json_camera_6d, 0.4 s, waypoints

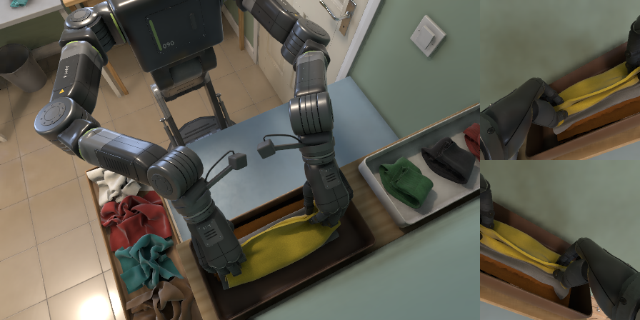R -3 187 600, 26 49 83, 38 74 -55, 6, tips 14 35 124, 18 55 126, 4 57 125, -12 50 121, -28 53 110. L 153 117 624, -3 61 79, -44 -72 54, 4, tips 15 -34 125, 20 -53 126, 3 -54 125, -13 -50 121, -28 -53 110. Base. Camera 1043, -3 -40 -92
{"right": {"position": [-0.003, 0.187, 0.600], "rotation": [0.889, -0.458, -0.007, 0.378, 0.743, -0.552], "gripper": 0.006, "thumb": [0.014, 0.035, 0.124], "index": [0.018, 0.055, 0.126], "middle": [0.004, 0.057, 0.125], "ring": [-0.012, 0.050, 0.121], "little": [-0.028, 0.053, 0.110]}, "left": {"position": [0.153, 0.117, 0.624], "rotation": [-0.896, 0.330, -0.296, -0.442, -0.718, 0.538], "gripper": 0.004, "thumb": [0.015, -0.034, 0.125], "index": [0.020, -0.053, 0.126], "middle": [0.003, -0.054, 0.125], "ring": [-0.013, -0.050, 0.121], "little": [-0.028, -0.053, 0.110]}, "base": [0.000, 0.000, 0.000]}

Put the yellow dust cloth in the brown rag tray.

{"right": {"position": [-0.005, 0.182, 0.600], "rotation": [0.889, -0.458, -0.002, 0.390, 0.758, -0.523], "gripper": 0.033, "thumb": [0.015, 0.023, 0.124], "index": [0.022, 0.071, 0.125], "middle": [0.004, 0.070, 0.125], "ring": [-0.012, 0.072, 0.121], "little": [-0.028, 0.070, 0.109]}, "left": {"position": [0.151, 0.113, 0.624], "rotation": [-0.900, 0.331, -0.285, -0.435, -0.738, 0.516], "gripper": 0.032, "thumb": [0.015, -0.023, 0.124], "index": [0.021, -0.070, 0.125], "middle": [0.004, -0.073, 0.125], "ring": [-0.012, -0.068, 0.122], "little": [-0.028, -0.071, 0.109]}, "base": [0.000, 0.000, 0.000]}
